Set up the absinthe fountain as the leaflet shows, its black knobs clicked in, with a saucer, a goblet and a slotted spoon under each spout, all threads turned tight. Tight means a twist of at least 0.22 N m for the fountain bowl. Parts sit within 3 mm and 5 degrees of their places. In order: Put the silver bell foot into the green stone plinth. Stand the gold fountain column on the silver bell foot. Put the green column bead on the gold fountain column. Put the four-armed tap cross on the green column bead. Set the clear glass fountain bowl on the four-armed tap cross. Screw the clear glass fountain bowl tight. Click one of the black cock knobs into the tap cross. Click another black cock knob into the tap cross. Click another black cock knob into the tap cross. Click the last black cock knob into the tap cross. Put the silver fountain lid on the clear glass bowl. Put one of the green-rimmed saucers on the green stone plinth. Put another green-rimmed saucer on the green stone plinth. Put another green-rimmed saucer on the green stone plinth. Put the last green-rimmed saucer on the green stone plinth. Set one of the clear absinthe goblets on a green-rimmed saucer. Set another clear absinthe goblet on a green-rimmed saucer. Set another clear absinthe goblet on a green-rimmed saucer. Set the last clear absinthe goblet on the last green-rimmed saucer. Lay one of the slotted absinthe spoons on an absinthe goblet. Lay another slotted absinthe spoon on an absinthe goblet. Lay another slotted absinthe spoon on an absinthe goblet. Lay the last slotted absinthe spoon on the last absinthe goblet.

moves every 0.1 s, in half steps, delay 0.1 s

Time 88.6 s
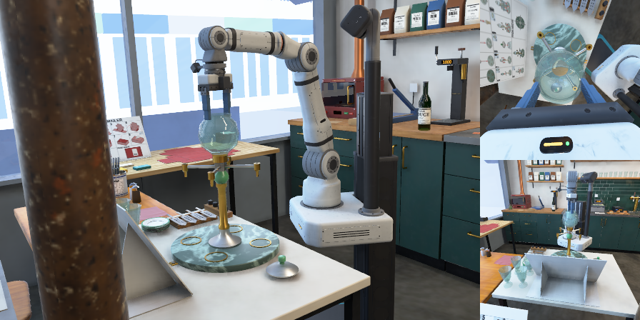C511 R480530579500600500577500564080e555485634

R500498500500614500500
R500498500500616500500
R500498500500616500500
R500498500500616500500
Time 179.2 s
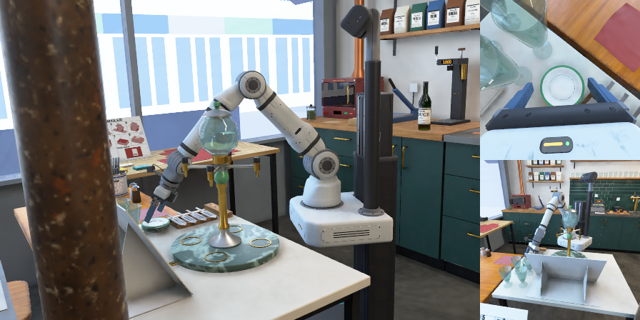C511 R413625631451587511522500598110e508508636

R502524500
R502514500
hold
hold
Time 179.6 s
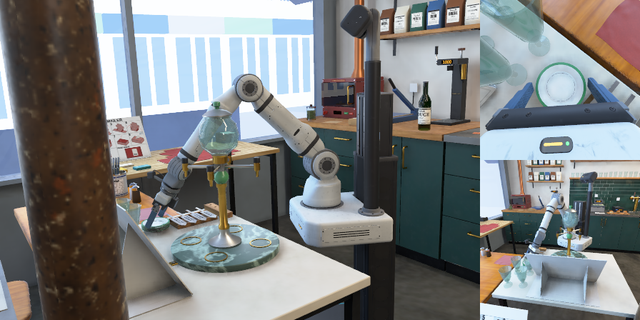C511 R413629631451587511522500598110e506510635

R500498500500500500460
R500498500500500500460
R500498500500500500460
R500500500500500500460
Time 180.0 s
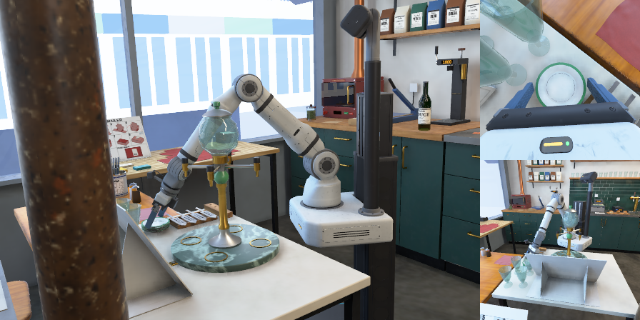C511 R413628631451587511522500598100e506510635

R500500500500500500460
R500500500500500500490
R500500500500500500490
R500500500500500500490
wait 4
R502480500
R508462502500502500500
R532448514500510500500
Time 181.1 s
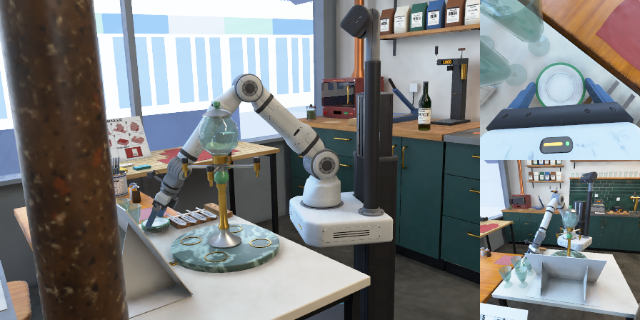C511 R413626631451587511522500598099e508508636

R562448529500520500500
R591448541500530500500
R611450544500534500500
R619454544500536500500
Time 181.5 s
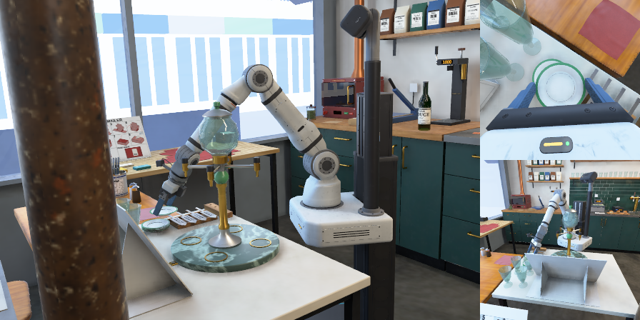C511 R427616637453587518536500593099e522497638

R623458544500538500500
R625462542500540500500
R627466536500540498500
R630468530500542498500
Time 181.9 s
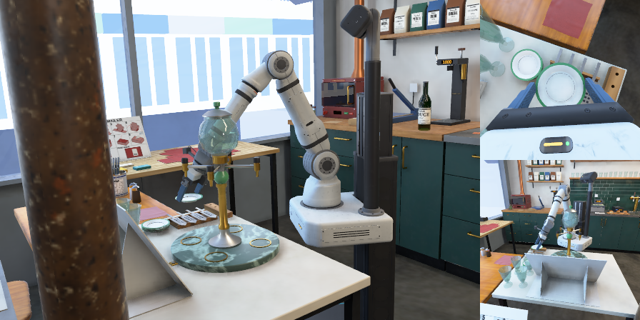C511 R448609645458586528556500583099e536490640

R632472522500544498500
R634478510500546500500
R634484496500546500500
R630494474500548498500
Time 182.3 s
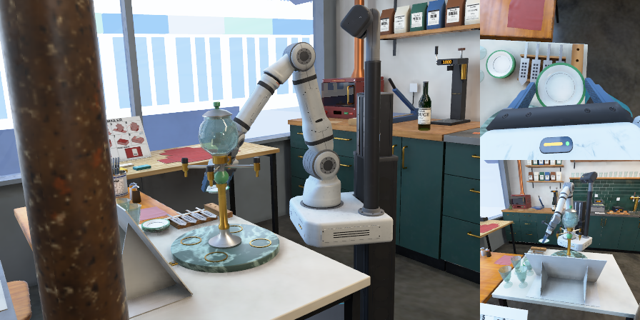C511 R477602649469586540580501560099e560484644

R623504452500548498500
R611516428500542498500
R597526413498534498500
R583534401498522498500
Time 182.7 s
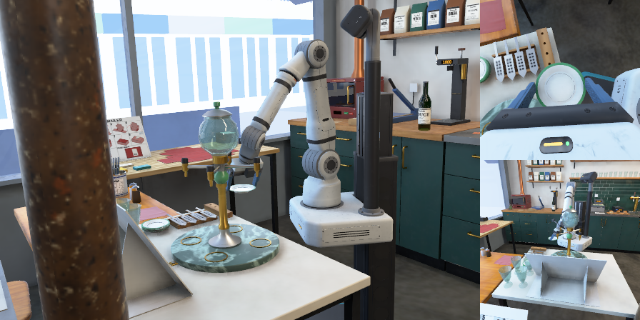C511 R501603638482586548594501534099e564483642

R569542395498512498500
R560546389500496498500
R552548387498482498500
R540548381498472498500
